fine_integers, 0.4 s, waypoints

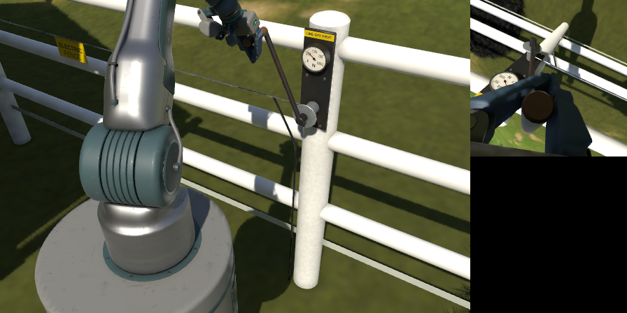R 359 611 1211, 44 16 -88, -69 68 -22, 0. Camera 99 -524 1736, 13 78 -61, 98 -19 -4
35899,61087,121112,-10858,24251,-467,0

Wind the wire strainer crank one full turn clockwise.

44581,52507,124114,-10915,23857,-1548,60
